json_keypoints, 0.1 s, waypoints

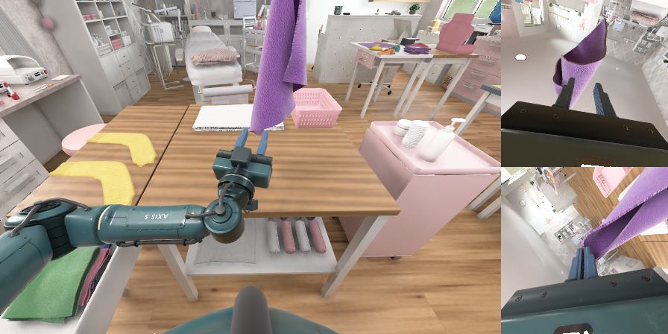R 611 -77 1384, 92 -18 -34, -24 41 -88, 3. L 509 -9 1041, 94 -25 23, 26 96 -2, 36. Base. Head 0 40. Camera 114 0 1280, 76 0 -64, 0 -100 0
{"right": {"points": [500.8, -55.7, 1425.2, 614.2, -82.1, 1394.0, 608.7, -72.8, 1374.1]}, "left": {"points": [396.7, 21.3, 1013.9, 516.8, 18.1, 1040.9, 502.1, -35.9, 1042.1]}, "base": [0.0, 0.0, 0.000], "head": [0.002, 0.700]}

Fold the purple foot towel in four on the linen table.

{"right": {"points": [499.9, -56.7, 1425.2, 613.6, -80.3, 1393.4, 607.6, -75.1, 1374.6]}, "left": {"points": [396.9, 22.7, 1014.0, 517.1, 17.9, 1040.9, 501.6, -35.9, 1042.1]}, "base": [-0.5, -0.2, 0.001], "head": [-0.006, 0.698]}
